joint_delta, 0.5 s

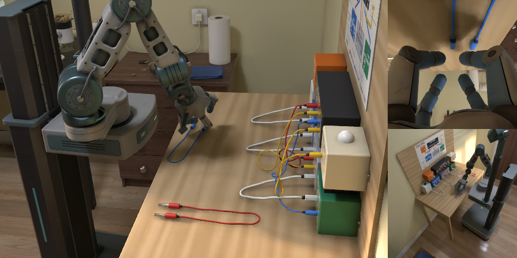R joints 84 -110 27 138 -37 -10 -101, 308 173 847, 8 70 -71, -66 57 50, 37, tips 0 -28 158, 28 0 157, 0 28 157, -28 0 157. Torso joints 555. Base. Camera 676 -1212 1551, -24 85 -47, 97 25 -5

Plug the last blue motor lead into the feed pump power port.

R487502602471467424456475t500512495i484500494m500483494r516500494 B500500500
